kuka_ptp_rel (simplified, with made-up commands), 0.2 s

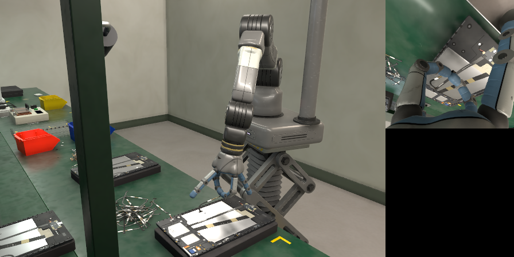R joints -50 52 95 -17 27 -33, 333 321 59, 19 2 -98, -14 99 -1, 0, tips 0 -7 110, 92 0 112, 0 6 110, -92 0 112. Torso joints 237. Camera 670 1047 489, -32 -90 -29, -94 33 0

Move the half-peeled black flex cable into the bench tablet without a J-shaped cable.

PTP_REL {A1 0.05, A2 1.01, A3 -0.08, A4 -0.56, A5 -0.90, A6 0.57}
